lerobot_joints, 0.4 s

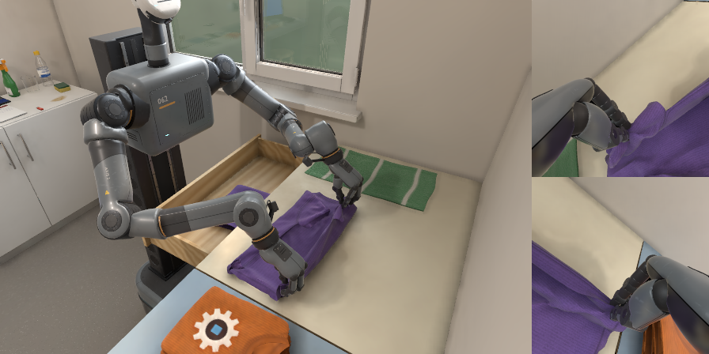R joints 31 31 -32 95 21 -74 39, 654 -169 197, -1 0 -100, 100 3 -1, 0, tips 16 35 124, 24 49 124, 6 50 124, -13 48 121. L joints 33 36 -36 103 22 -82 51, 633 160 234, -1 1 -100, -100 -7 1, 0, tips 14 -38 124, 24 -50 125, 6 -51 125, -13 -48 121. Torso joints 602. Base. Camera 957 -645 911, -51 65 -57, 80 61 -2
{"right_j1.pos": 31.0, "right_j2.pos": 31.4, "right_j3.pos": -32.2, "right_j4.pos": 95.1, "right_j5.pos": 21.3, "right_j6.pos": -73.9, "right_j7.pos": 39.0, "right_grip.pos": 0, "right_thumb_x.pos": 15.7, "right_thumb_y.pos": 34.7, "right_thumb_z.pos": 123.8, "right_index_x.pos": 23.6, "right_index_y.pos": 48.7, "right_index_z.pos": 124.4, "right_middle_x.pos": 5.6, "right_middle_y.pos": 50.4, "right_middle_z.pos": 124.3, "right_ring_x.pos": -12.6, "right_ring_y.pos": 47.8, "right_ring_z.pos": 121.2, "left_j1.pos": 33.4, "left_j2.pos": 36.5, "left_j3.pos": -36.4, "left_j4.pos": 103.2, "left_j5.pos": 21.7, "left_j6.pos": -81.6, "left_j7.pos": 51.0, "left_grip.pos": 0, "left_thumb_x.pos": 14.4, "left_thumb_y.pos": -38.1, "left_thumb_z.pos": 123.8, "left_index_x.pos": 23.8, "left_index_y.pos": -50.5, "left_index_z.pos": 124.9, "left_middle_x.pos": 5.6, "left_middle_y.pos": -51.3, "left_middle_z.pos": 125.4, "left_ring_x.pos": -12.6, "left_ring_y.pos": -47.6, "left_ring_z.pos": 121.3, "t1.pos": 602.3, "forward.pos": 0.0, "left.pos": 0.0, "turn_left.pos": 0.0}

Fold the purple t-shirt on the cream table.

{"right_j1.pos": 27.4, "right_j2.pos": 32.3, "right_j3.pos": -32.2, "right_j4.pos": 98.9, "right_j5.pos": 19.9, "right_j6.pos": -74.3, "right_j7.pos": 39.9, "right_grip.pos": 0, "right_thumb_x.pos": 22.3, "right_thumb_y.pos": 75.2, "right_thumb_z.pos": 102.4, "right_index_x.pos": 21.5, "right_index_y.pos": 25.5, "right_index_z.pos": 111.9, "right_middle_x.pos": 5.6, "right_middle_y.pos": 39.0, "right_middle_z.pos": 117.7, "right_ring_x.pos": -12.2, "right_ring_y.pos": 47.7, "right_ring_z.pos": 121.2, "left_j1.pos": 28.9, "left_j2.pos": 35.2, "left_j3.pos": -38.8, "left_j4.pos": 108.4, "left_j5.pos": 13.6, "left_j6.pos": -89.0, "left_j7.pos": 63.3, "left_grip.pos": 0, "left_thumb_x.pos": 23.1, "left_thumb_y.pos": -78.2, "left_thumb_z.pos": 101.7, "left_index_x.pos": 21.8, "left_index_y.pos": -25.8, "left_index_z.pos": 112.0, "left_middle_x.pos": 5.6, "left_middle_y.pos": -38.5, "left_middle_z.pos": 117.7, "left_ring_x.pos": -13.1, "left_ring_y.pos": -48.0, "left_ring_z.pos": 120.9, "t1.pos": 603.5, "forward.pos": 0.0, "left.pos": 0.0, "turn_left.pos": 0.0}
